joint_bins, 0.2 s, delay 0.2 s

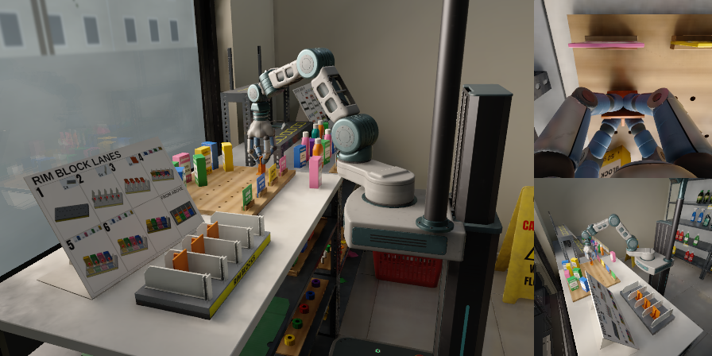R joints 44 -18 29 91 0 60 -70, 563 -300 947, 0 0 -100, 72 69 0, 7, tips 0 -12 156, 13 0 157, 0 13 158, -14 0 157. Torso joints 595. Base. Camera 5 1202 1395, 32 -89 -31, -94 -33 -4

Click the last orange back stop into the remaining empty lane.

128 128 127 128 128 129 128 0 128 128 128 128 128 128 128 128 128 128 128 128 128 128 128 128
